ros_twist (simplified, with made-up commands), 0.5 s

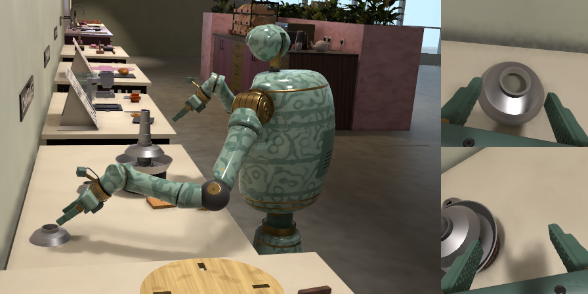R 493 -123 266, 69 16 -70, 21 -98 -1, 83. L 507 598 76, 70 35 -62, 44 -90 -1, 78. Base. Camera -492 1874 708, 36 -90 -24, -92 -38 5

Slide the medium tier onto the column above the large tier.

right_twist: {linear: {x: 0.000, y: 0.000, z: 0.000}, angular: {x: 0.00, y: 0.00, z: 0.00}}
right_gripper: {position: 0.083}
left_twist: {linear: {x: 0.025, y: 0.010, z: -0.026}, angular: {x: 0.00, y: 0.00, z: 0.00}}
left_gripper: {position: 0.078}
cmd_vel: {linear: {x: 0.000, y: 0.000}, angular: {z: 0.000}}
